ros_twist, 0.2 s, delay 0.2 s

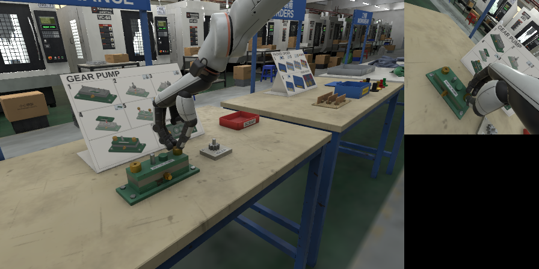R 678 209 90, 0 0 -100, 85 52 0, 7, tips 23 58 172, 34 85 176, 9 87 176, -14 59 86, -31 56 79. Camera 150 441 336, 80 -47 -36, -52 -86 -4

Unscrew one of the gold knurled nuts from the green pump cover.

twist: {linear: {x: 0.000, y: 0.000, z: 0.000}, angular: {x: 0.00, y: 0.00, z: 0.00}}
gripper: {position: 0.045}
thumb: {thumb_x: 0.000, thumb_y: 0.026, thumb_z: -0.003}
index: {index_x: 0.001, index_y: -0.009, index_z: -0.002}
middle: {middle_x: 0.002, middle_y: -0.006, middle_z: -0.003}
ring: {ring_x: 0.000, ring_y: 0.001, ring_z: 0.012}
little: {little_x: 0.003, little_y: 0.004, little_z: 0.007}
